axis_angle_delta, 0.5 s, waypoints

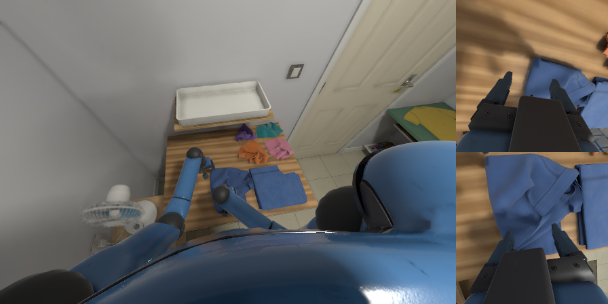R 364 -83 872, 32 -19 -93, -7 -98 17, 80. L 536 0 868, 12 -16 -98, -7 -99 16, 80. Base. Camera 98 -18 1700, 53 -14 -84, -26 -97 0

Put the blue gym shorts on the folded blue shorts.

right position: -1.3 5.2 -4.8; rotation: 0.87 0.50 0.01 0.7
left position: 0.0 -4.1 -4.4; rotation: -0.59 -0.80 -0.08 0.3
base: 0.0 0.0 0.0
